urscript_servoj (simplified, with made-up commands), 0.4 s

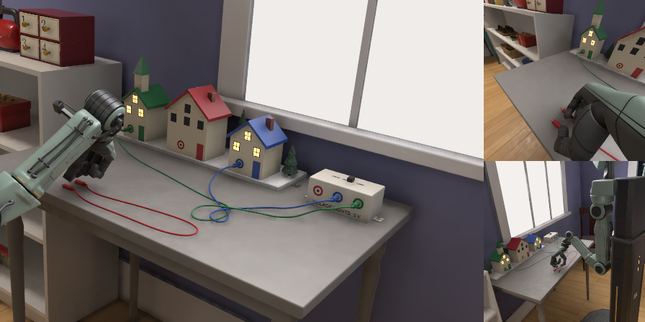R joints -4 -7 136 38 -112 -7, 345 168 811, -40 23 -89, 73 66 -16, 7, tips 22 37 128, 24 75 130, 8 52 90, -13 49 80. Torso joints 536. Base. Camera -141 -1081 1347, 59 73 -33, 79 -60 9
servoj([-0.0694, -0.1219, 2.3708, 0.6682, -1.9579, -0.1262])
rq_move(239)
set_thumb([0.022, 0.037, 0.128])
set_index([0.024, 0.075, 0.130])
set_middle([0.008, 0.052, 0.090])
set_ring([-0.013, 0.049, 0.080])
set_torso([0.536])
set_base([0.000, 0.000, 0.0000])

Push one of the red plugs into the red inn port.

servoj([-0.1213, -0.1619, 2.3565, 0.6213, -1.9132, -0.1139])
rq_move(233)
set_thumb([0.022, 0.036, 0.128])
set_index([0.024, 0.076, 0.130])
set_middle([0.007, 0.053, 0.089])
set_ring([-0.013, 0.049, 0.079])
